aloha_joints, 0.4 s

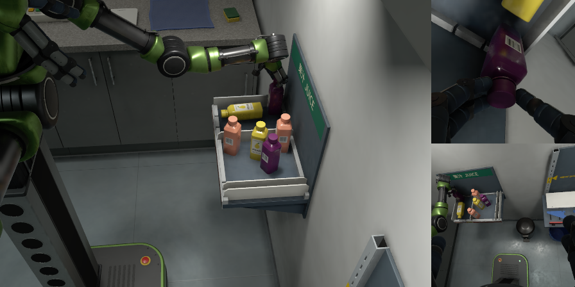R joints 90 90 139 -26 73 -25, 219 -249 1704, 63 20 -75, 11 -98 -17, 126, tips 0 -75 146, 12 74 147, -12 74 147. L joints 8 42 52 -43 -89 -63, 742 401 1081, 34 15 -93, -45 89 -2, 23, tips 0 20 144, 12 -20 146, -12 -20 146. Torso joints 823. Base. Camera 400 -858 2090, 6 68 -73, 100 -9 0
[0.135, 0.727, 0.899, -0.757, -1.552, -1.106, 0.18, 0.000, 0.020, 0.144, 0.012, -0.020, 0.146, -0.012, -0.020, 0.146, 1.563, 1.578, 2.418, -0.451, 1.282, -0.431, 1.00, 0.000, -0.075, 0.146, 0.012, 0.074, 0.147, -0.012, 0.074, 0.147, 0.823, 0.000, 0.000, 0.000]

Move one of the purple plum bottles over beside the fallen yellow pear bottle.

[0.136, 0.729, 0.897, -0.756, -1.551, -1.106, 0.36, 0.000, 0.033, 0.144, 0.012, -0.032, 0.146, -0.012, -0.032, 0.146, 1.560, 1.578, 2.418, -0.454, 1.283, -0.429, 1.00, 0.000, -0.075, 0.146, 0.012, 0.074, 0.147, -0.012, 0.074, 0.147, 0.823, 0.000, 0.000, 0.000]
